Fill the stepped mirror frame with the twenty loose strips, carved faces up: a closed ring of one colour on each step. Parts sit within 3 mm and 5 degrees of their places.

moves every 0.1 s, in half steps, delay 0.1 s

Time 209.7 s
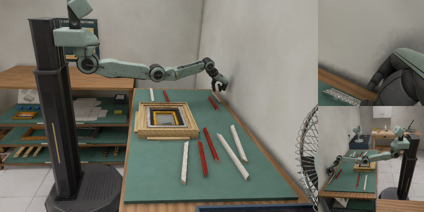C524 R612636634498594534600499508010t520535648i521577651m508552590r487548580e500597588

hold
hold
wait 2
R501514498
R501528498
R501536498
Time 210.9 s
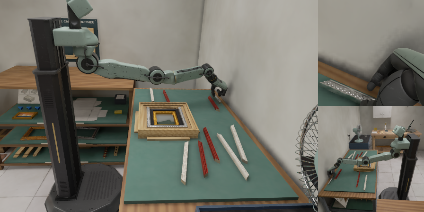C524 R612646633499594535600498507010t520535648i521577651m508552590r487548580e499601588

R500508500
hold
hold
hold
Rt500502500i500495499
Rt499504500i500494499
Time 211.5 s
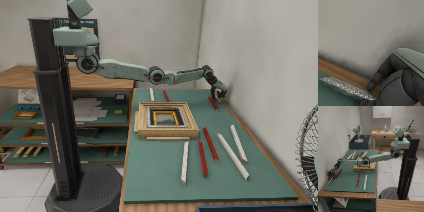C524 R612649633499594534600499507010t520535648i521577651m508552590r487548580e499600588

Ri500494500
Rt499504500i500496500
Rt500502499i500498499
Rt501508498i501492497m500500497r500500498
Rt502515495i503486495m500499496r500500496
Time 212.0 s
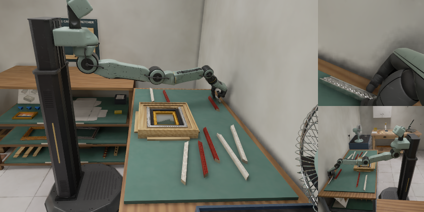C524 R612649633499594534600499507005t519538649i521572650m508552590r487548580e499600588

Rt502517495i503485495
Rt502517495i503484495m500500496r500500496
Rm500500496r500500497
Rm500500496r500500497
Rm500500496r500501497
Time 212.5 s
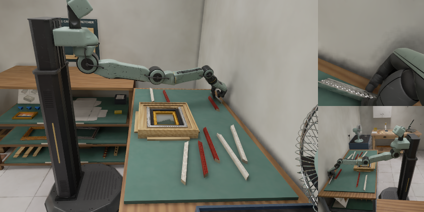C524 R612649633499594534600499507002t519540648i522571650m508552583r487548573e499600588

hold
R500496500m500500496r500501497
R500490500
R500482500t503516495m500501497r500501497e500486500
R500474500e500472500
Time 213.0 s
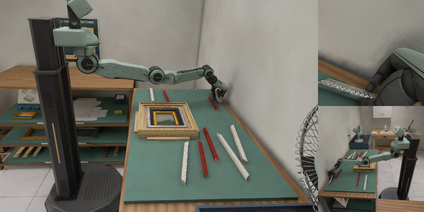C524 R612647633499594534600499507002t519540648i522571650m508552578r487550570e499600588

R500464500e500464500
R498458499m500501499r500502499e500464500
R500452500e500462500
R500460500e500464500
R500464500e500466500
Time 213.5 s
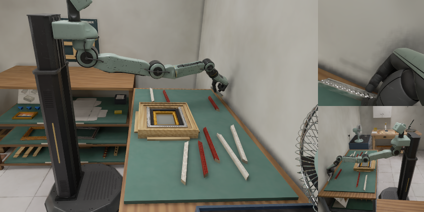C524 R612636633499594534600499507003t519540648i522571650m508554576r487552567e499591588

R500470500e500468500
R500470500e500468500
R500468500e500468500
R500468500e500470500
R498470499e498472499
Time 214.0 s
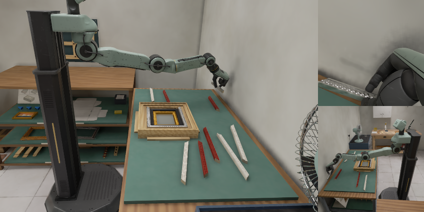C524 R612627633499594534600499507003t520540648i522571650m508554576r487552567e499582588

R500464500e498464499
R500462500e500462500
R500466500e500464500
R500470500e500468500
R500470500e500470500
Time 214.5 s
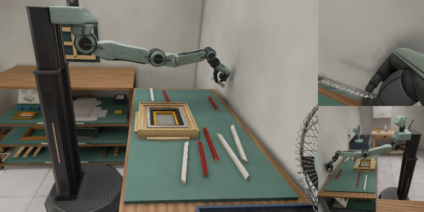C524 R612618633499594534600499507003t520540648i522571650m508554576r487552567e499573588

R500466500t504516495e500470500
R500470500e500470500
R500472500e497470501
R498468499e498468499
R500460500e500462500
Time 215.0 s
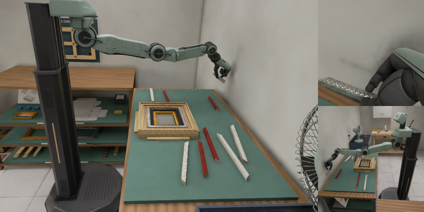C524 R612610633499594534600499507004t520540648i522571650m508554576r487552567e499564588

R500464500e500464500
R498468499e500468500
R500466500e500464500
R500462500e500462500
R500462500e500462500
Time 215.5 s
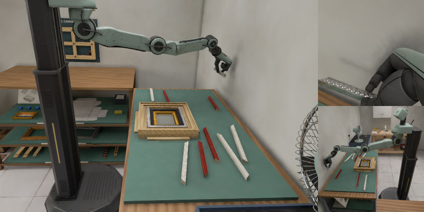C524 R612599633499594534600499507004t520540648i522571650m508554576r487552567e499552588

R500464500e500466500
R500468500e500468500
R500468500e500470500
R500468500e500470500
R500470500e500470500
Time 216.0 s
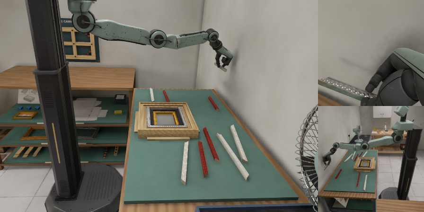C524 R612590633499594534600499507004t520540648i522571650m508554576r487552567e499543588

R498472499e500472500
R500474500e497468501
R500482500e500470500
R500492500e498482499
hold
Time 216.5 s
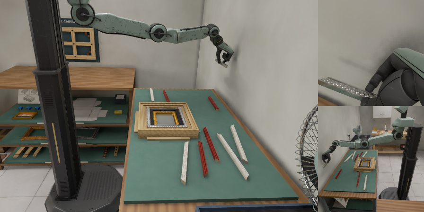C524 R612584633499594534600499507004t521540648i522571650m508554576r487552567e499537588

hold
R500498500
hold
hold
R495500497500502500500
R490504494500504500500
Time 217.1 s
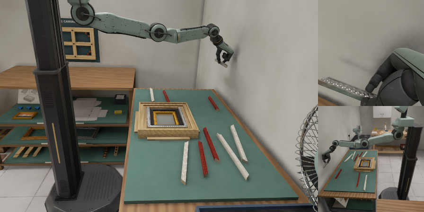C524 R612584633499594534600499507004t521540648i522571650m508554576r487552567e499536588

R481510489500508500500
R474510482500512500500
R468514479500514500500
R466514479500514500500
R464516478499514502500
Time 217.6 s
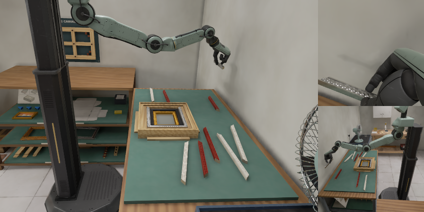C524 R607587629503594534600498498004t521540648i522571650m508554576r487552567e493554587

R458520472499518502500
R448524466502522501500
R441526462502524501500
R435528456499528502500
R427534451499532502500
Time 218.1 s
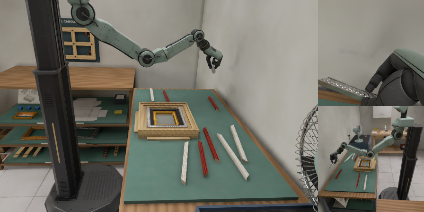C524 R594592621509594534598498479004t521540648i522571650m508554576r487552567e482575585

R418540446499536502500
R410544441499540502500
R403546437500544504500
R399548435500544504500
R399548435499544502500
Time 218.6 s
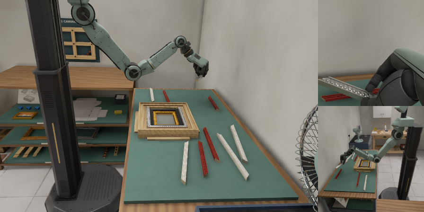C524 R571603605520594529584499446004t521540648i522571650m508554576r487552567e461596582

R399550435499546502500
R401548436498546503500
R401548436498544503500
R401548436501544503500
R401548436501544503500
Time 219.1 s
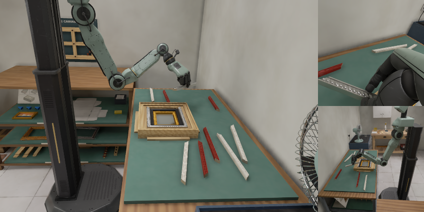C524 R544616587530594518554499416004t521540648i522571650m508554576r487552567e437609577

R403548437498546503500
R406548439498544503500
R412546445499540502500
R434540455499532502500
R456534469499522502500
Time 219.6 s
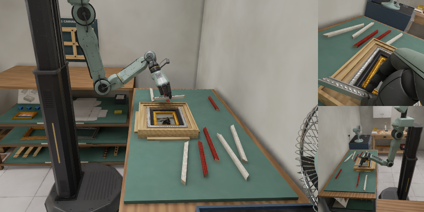C524 R518628569535594506517500401004t521540648i522571650m508554576r487552567e416615571

R477526484499512502500t504515496i502484494
R493518496
R500510500
R500504500501500503500
hold
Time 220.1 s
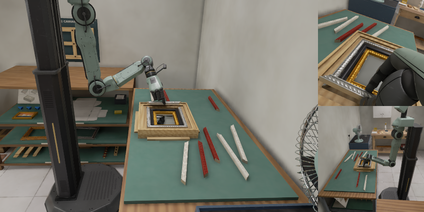C524 R512634565535594502506500400004t522539649i522571650m508554576r487552567e411616569

hold
R500508500511496502500
R500518500521492503500
R499520497517494503500t501516495
R499516497509498501500
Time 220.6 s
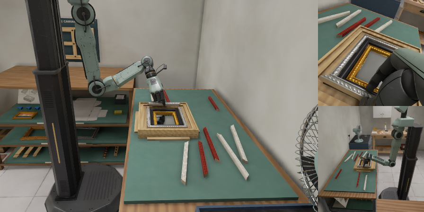C524 R512637565532594511509508401004t522539649i522571650m508554576r487552567e410616568

R499514497
R500512496
R500508496
R500504496
R500502496
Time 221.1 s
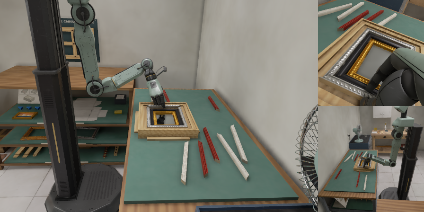C524 R512640565532594515510512401004t521539649i522571650m508554576r487552567e408616567

R500500496498500499500
R499500497494500499500
R498500499491500499500
R497500501488500500500
R497500501488500500500
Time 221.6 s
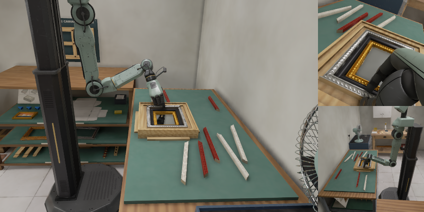C524 R512641563533594511510508401004t522539649i522571650m508554576r487552567e408616567

R501500503491500499500
R503500502
R503500502
R503500502
hold
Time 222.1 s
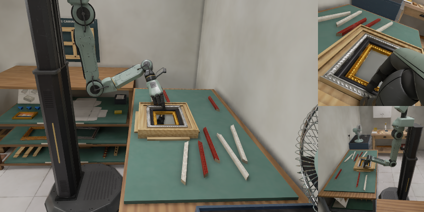C524 R512641564533594505510502401004t521539648i522571650m508554576r487552567e408616568

R501500503
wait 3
Rt501508498i501492497
Rt499500500i500499500
Rt500499500i500501500
hold
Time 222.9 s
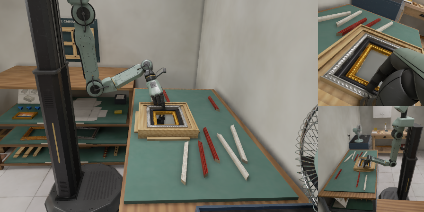C524 R512641564533594505510502401005t521539649i522571650m508554576r487552567e408616568

Rt501499500i500501500
hold
Rt501497500i500503500
hold
Rt499498500i499503500m500500502r500498505
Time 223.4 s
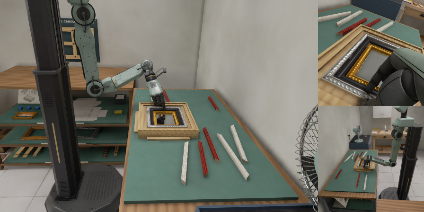C524 R512641564533594505510502401009t522536649i522575650m508554576r487552567e408616568

Ri499502500m500499506
Rt498499500m500499506r500498505
R500496500m500499503
R500492500m500500502
R500486500m500500502r500500501
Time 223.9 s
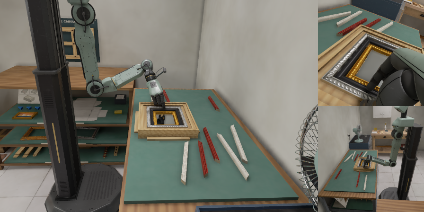C524 R512640564533594505510502401011t520535649i521577650m508552582r487550573e408616568

R500486500m500499504r500499503
R500486500m500499504r500499505
R500490500m500499504
Ri499501500m500500503r500500503
Rr500500502
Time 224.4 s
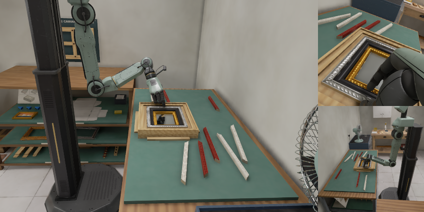C524 R512637564533594505510502401010t520535649i521577650m508551587r487549578e409616568

Rm500501502
hold
R501494503499498502500
R502484508499494502500
R503478523499484502500
R505476543497470505500
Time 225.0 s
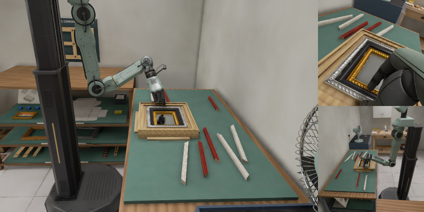C524 R512635565532595506514501401011t520535649i520578650m508552589r487549580e410616568

R509480562495458509500
R512488577496448511500
R510496583494444510500
R512496584495442509500
R512496584493442508500
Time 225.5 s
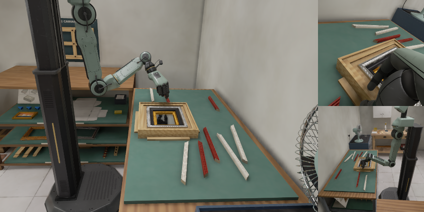C524 R514631585519597512555499417011t520535649i520578650m508552589r487549580e412616570

R511496586491442507500
R510498588491442507500
R513498587491442507500
R512496589491442504500
R510496588490442501500
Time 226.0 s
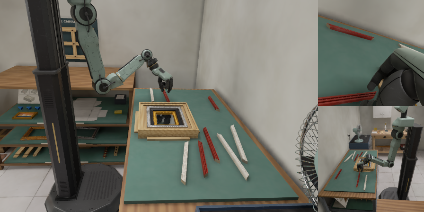C524 R517630609506599509591498458011t520535649i520578650m508552589r487549580e417615574

R508498587490444501500
R508500584490446501500
R508508572491454499500
R505522554494466499500
R502528532498478499500
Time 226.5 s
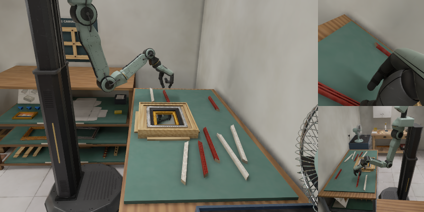C524 R518631630503600500600497506011t520535649i520578650m508552589r487549580e423613580

R502526513
R501516503503498499500
R500506500
R500502500500500500500
hold
